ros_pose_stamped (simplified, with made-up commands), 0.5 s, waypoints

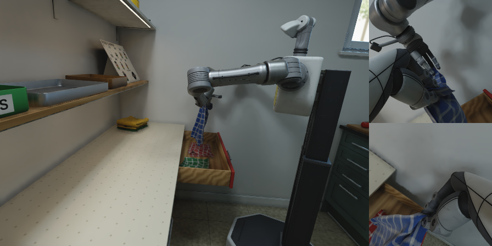R 651 -272 1065, -12 14 -98, 40 -90 -17, 0, tips 16 36 134, 25 51 135, 7 53 136, -12 52 131. L 573 -117 1076, 19 -53 -83, -32 77 -56, 0, tips 17 -40 135, 26 -52 135, 7 -53 137, -11 -51 131. Base. Camera 77 1257 1313, 42 -87 -26, -89 -45 7
right_pose: {position: {x: 0.6507, y: -0.2717, z: 1.0648}, orientation: {x: -0.974, y: -0.208, z: 0.045, w: 0.079}}
right_gripper: {position: 0.0000}
right_thumb: {thumb_x: 0.0161, thumb_y: 0.0359, thumb_z: 0.1341}
right_index: {index_x: 0.0245, index_y: 0.0509, index_z: 0.1346}
right_middle: {middle_x: 0.0070, middle_y: 0.0530, middle_z: 0.1363}
right_ring: {ring_x: -0.0116, ring_y: 0.0518, ring_z: 0.1313}
left_pose: {position: {x: 0.5732, y: -0.1168, z: 1.0756}, orientation: {x: -0.183, y: 0.939, z: -0.289, w: 0.044}}
left_gripper: {position: 0.0000}
left_thumb: {thumb_x: 0.0167, thumb_y: -0.0399, thumb_z: 0.1349}
left_index: {index_x: 0.0265, index_y: -0.0519, index_z: 0.1350}
left_middle: {middle_x: 0.0073, middle_y: -0.0532, middle_z: 0.1365}
left_ring: {ring_x: -0.0113, ring_y: -0.0514, ring_z: 0.1311}
base: {forward: 0.0000, left: 0.0000, turn_left: 0.000}

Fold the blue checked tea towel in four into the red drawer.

right_pose: {position: {x: 0.6457, y: -0.2831, z: 1.1000}, orientation: {x: -0.974, y: -0.211, z: 0.023, w: 0.084}}
right_thumb: {thumb_x: 0.0172, thumb_y: 0.0484, thumb_z: 0.1304}
right_index: {index_x: 0.0225, index_y: 0.0447, index_z: 0.1318}
right_middle: {middle_x: 0.0058, middle_y: 0.0470, middle_z: 0.1339}
right_ring: {ring_x: -0.0116, ring_y: 0.0517, ring_z: 0.1312}
left_pose: {position: {x: 0.5682, y: -0.1276, z: 1.1055}, orientation: {x: -0.180, y: 0.940, z: -0.286, w: 0.053}}
left_gripper: {position: 0.0005}
left_thumb: {thumb_x: 0.0195, thumb_y: -0.0628, thumb_z: 0.1260}
left_index: {index_x: 0.0217, index_y: -0.0401, index_z: 0.1296}
left_middle: {middle_x: 0.0060, middle_y: -0.0444, middle_z: 0.1319}
left_ring: {ring_x: -0.0113, ring_y: -0.0518, ring_z: 0.1309}
